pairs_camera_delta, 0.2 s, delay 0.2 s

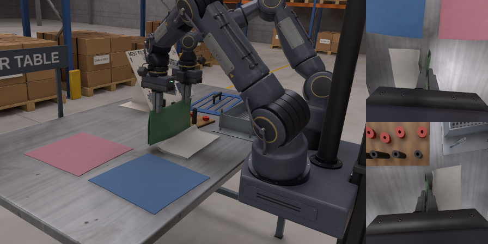R 10 -85 1324, -5 94 33, 81 23 -54, 4. L -89 -44 1192, -5 95 32, -81 -22 54, 4. Base. Camera 491, 5 -94 -33

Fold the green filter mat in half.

R: position x=-15 y=+10 z=+14 rotation rx=-1.1 ry=+0.4 rz=-1.3 grip=-4 | L: position x=-14 y=+11 z=+13 rotation rx=-0.7 ry=+0.5 rz=-1.3 grip=-4 | base forward=+0 left=+0 turn_left=+0.0
